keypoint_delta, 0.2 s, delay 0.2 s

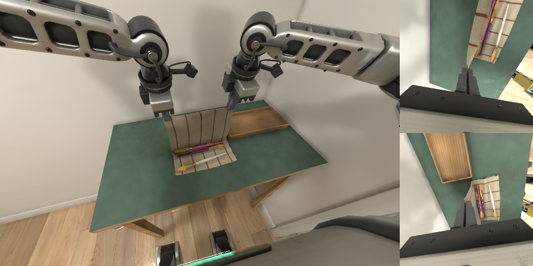R 104 272 369, -6 98 20, 26 21 -94, 2. L -103 272 313, -6 98 20, 26 21 -94, 2. Base. Head -12 48. Camera 475, 0 74 67, 100 0 0

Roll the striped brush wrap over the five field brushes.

R495517517501501498499499506 L495517517499499506501501498 B500500500
